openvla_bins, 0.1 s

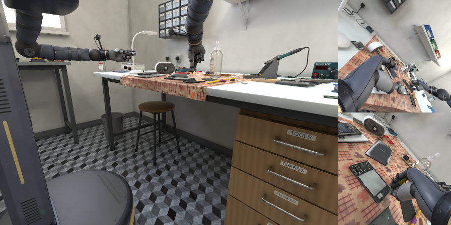R 117 -220 860, 1 90 43, 29 -42 86, 3, tips 15 38 124, 24 58 126, 6 55 124, -10 43 56, -22 42 51. L -228 -357 1012, 85 15 -50, -53 25 -81, 35, tips 15 -22 124, 24 -72 125, 6 -72 125, -10 -40 66, -22 -39 59. Base. Camera 856, 0 -96 -29

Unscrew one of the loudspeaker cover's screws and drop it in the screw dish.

128 128 128 128 128 128 0 128 130 127 128 127 127 128 127 128 128 128 128 128 128 128 128 128 128 128 128 128 92 128 128 128 128 128 128 128 128 128 128 128 128 128 128 128 128 128 128
